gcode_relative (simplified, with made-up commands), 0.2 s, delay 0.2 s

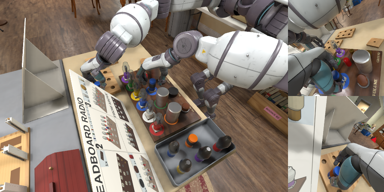R 980 99 70, -1 0 -100, 69 -73 0, 42, tips 21 27 153, 30 89 155, 6 89 155. L 725 178 90, -1 0 -100, -84 54 1, 50, tips 21 -22 153, 30 -92 155, 6 -92 155. Camera 921 612 562, -21 -59 -78, -95 33 1

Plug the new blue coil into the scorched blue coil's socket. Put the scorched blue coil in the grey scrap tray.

T1 G91 G1 X-0.1 Y0.0 Z0.0 A0.0 B0.0 C0.0 S39.4
T1 M100 (thumb) 0.0 1.9 0.0
T1 M100 (index) 0.0 -1.9 0.0
T1 M100 (middle) 0.0 -1.8 0.0
T2 G91 G1 X-0.1 Y0.0 Z0.0 A0.0 B0.0 C0.0 S40.5
T2 M100 (thumb) 0.1 -3.0 0.0
T2 M100 (index) 0.0 2.3 0.0
